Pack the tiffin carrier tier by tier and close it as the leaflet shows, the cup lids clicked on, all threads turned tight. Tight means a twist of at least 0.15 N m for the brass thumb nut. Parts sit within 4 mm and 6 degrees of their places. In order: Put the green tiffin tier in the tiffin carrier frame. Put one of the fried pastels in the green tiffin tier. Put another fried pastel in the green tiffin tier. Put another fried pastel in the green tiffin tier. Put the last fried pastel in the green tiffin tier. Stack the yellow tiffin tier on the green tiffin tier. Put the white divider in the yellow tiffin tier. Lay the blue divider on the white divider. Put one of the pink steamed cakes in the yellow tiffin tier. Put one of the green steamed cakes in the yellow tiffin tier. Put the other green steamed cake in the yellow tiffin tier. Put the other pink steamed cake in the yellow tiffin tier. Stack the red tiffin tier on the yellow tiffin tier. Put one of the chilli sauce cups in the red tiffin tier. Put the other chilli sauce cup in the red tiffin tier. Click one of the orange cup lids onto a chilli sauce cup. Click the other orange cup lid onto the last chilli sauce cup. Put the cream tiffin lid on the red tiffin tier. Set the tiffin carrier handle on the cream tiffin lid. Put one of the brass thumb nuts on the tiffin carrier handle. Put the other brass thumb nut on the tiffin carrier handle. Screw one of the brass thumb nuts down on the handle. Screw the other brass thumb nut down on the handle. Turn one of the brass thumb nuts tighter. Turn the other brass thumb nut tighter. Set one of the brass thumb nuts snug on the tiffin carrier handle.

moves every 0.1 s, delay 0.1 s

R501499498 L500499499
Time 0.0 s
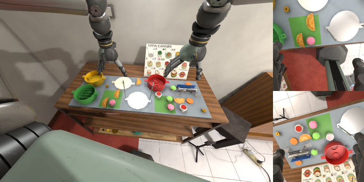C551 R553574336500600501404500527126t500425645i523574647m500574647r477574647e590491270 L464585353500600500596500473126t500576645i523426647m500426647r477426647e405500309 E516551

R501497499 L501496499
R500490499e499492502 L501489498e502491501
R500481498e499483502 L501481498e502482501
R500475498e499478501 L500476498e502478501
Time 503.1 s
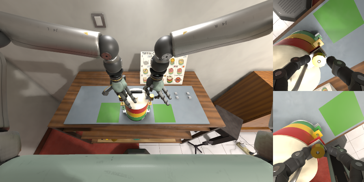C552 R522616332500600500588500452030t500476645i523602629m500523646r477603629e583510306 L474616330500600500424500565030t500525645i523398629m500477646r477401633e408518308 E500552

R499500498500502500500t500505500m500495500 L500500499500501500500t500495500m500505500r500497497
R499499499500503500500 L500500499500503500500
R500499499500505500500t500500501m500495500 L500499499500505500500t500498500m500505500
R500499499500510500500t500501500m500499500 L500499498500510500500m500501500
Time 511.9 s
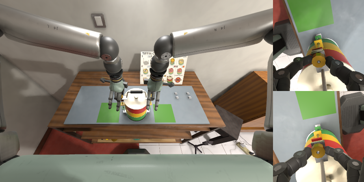C552 R522616332500600500479500402021t500479645i523589640m500518646r477590639e587517309 L474617330500600500541500591021t500521645i523409638m500482646r477412641e411512306 E500552

R500498498500542500500i500496502r500495503 L500499499500542500500i500507504r500497498
R500499498500521500500i500499500r500496502 L500499499500521500500
Ri500499500r500499500 Li500506503
Ri500498501r500499500 Li500505503
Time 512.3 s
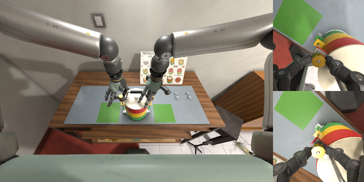C552 R522617332500600500427500432021t500479645i523584642m500518646r477585642e588519309 L474617330500600500585500552021t500520645i523417642m500482646r477414642e413509305 E500552

Ri500496502r500497502
Ri500496502r500495502
Rt500509497i500498501m500487495r500497501 Lt500491497m500513495
R501498499500497500500t500503499i500501499m500495499r500501499 L501498498501497500500t500497499i500500499m500505499r500499499
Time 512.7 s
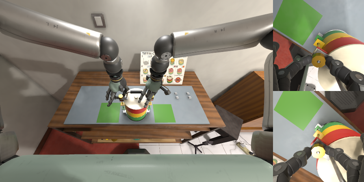C552 R522617332500600500427500432021t500479645i523582643m500518646r477583643e588519309 L474617330500600500586500552021t500520645i523422645m500482646r477414642e413509305 E500552

R501498499500493500500t500499500i500502499m500501500r500504498 L501498498501493500500t500501500i500499499m500499500r500499500
R500499498500484500500 L500499499500484500500
R500499498500473500500t500499500m500500499 L500499499500473500500t500501500r500498499
R500499499500461500500t500499500m500501500e495493499 L500499498500461500500t500501500m500500499e498506502
